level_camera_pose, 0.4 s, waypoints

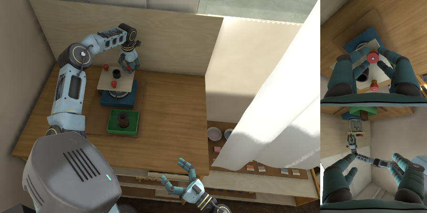R 93 832 274, -71 0 70, -70 0 -71, 80, tips 19 -48 131, 19 48 131, -19 48 131, -19 -48 131. L -113 851 820, 0 100 0, 81 0 -58, 16, tips 19 16 131, 19 -16 131, -19 -16 131, -19 16 131. Base. Camera 1052, 4 82 57, 100 -5 0
R523708318429500570430500429080t500500500i500500500m500500500r500500500 L472713455500600500581500442016t500500500i500500500m500500500r500500500 B500500500

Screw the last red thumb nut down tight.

Rr500499500 L472713455500600500600500494017i500499500
